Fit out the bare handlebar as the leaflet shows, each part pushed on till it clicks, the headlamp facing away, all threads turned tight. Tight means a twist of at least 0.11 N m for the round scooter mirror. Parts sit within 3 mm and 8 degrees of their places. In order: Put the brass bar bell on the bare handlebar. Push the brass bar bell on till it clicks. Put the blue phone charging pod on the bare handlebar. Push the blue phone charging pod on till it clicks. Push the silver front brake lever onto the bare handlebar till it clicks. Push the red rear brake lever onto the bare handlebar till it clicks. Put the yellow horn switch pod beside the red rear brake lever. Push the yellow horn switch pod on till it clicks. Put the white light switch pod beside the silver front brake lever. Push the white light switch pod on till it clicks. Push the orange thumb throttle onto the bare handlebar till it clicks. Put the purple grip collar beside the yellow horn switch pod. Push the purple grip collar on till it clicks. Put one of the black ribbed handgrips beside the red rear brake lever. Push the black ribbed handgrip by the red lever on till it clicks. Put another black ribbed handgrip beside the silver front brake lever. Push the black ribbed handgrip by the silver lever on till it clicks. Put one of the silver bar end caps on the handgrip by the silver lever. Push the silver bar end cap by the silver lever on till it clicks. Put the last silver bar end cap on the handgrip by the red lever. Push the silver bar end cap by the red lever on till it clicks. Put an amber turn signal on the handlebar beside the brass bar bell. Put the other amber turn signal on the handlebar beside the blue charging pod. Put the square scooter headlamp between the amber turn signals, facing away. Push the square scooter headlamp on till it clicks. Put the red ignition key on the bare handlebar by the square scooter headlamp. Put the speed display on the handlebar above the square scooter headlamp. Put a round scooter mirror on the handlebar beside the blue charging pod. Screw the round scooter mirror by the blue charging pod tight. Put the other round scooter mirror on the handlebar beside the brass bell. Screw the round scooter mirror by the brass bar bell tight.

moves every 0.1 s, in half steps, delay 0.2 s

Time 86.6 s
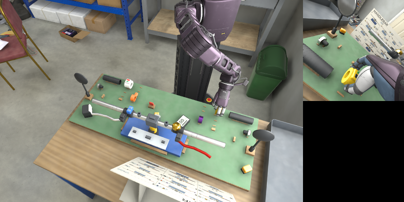C553 R575700380500600500461500408040t513513605i520565605m506566605r492533552l482533547e536610396

R501460403e490492502
R506450408e501486503
R506440408r500501498l500501499e505486503
R505438410e504498500
R502446408e502518496
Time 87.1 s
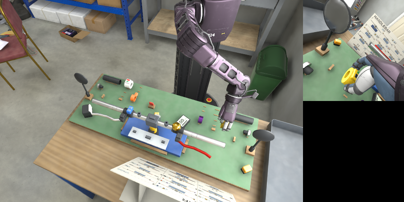C553 R575691356500600500461500408040t513513605i520565605m506566605r492533549l482534544e532609396

R493456406
R486468412r499501499l500500499e512536493
R481478423
R476490444
R476496467
